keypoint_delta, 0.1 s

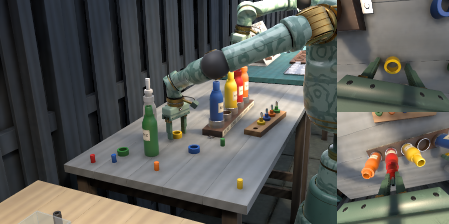R 285 347 1679, -17 98 9, -48 0 -87, 13. L 6 576 1420, 0 100 1, -69 1 -72, 68. Base. Camera 593, -2 32 95, 100 5 0

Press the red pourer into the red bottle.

R500510500493500489506501513 L500500500500500501500500501 B500500500
